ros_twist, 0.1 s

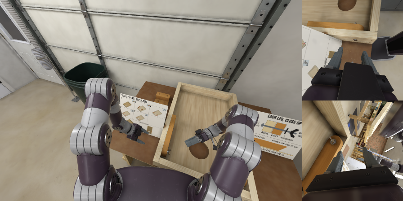R 341 -198 209, -36 85 -37, -53 14 84, 60. L 356 84 203, 5 -61 -79, -94 24 -25, 60. Base. Camera 23 7 925, 68 7 -73, 9 -100 0

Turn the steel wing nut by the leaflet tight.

right_twist: {linear: {x: 0.000, y: 0.000, z: 0.000}, angular: {x: 0.00, y: 0.00, z: 0.00}}
right_gripper: {position: 0.060}
left_twist: {linear: {x: 0.000, y: 0.000, z: 0.000}, angular: {x: 0.00, y: 0.00, z: 0.00}}
left_gripper: {position: 0.060}
cmd_vel: {linear: {x: 0.000, y: 0.000}, angular: {z: 0.00}}
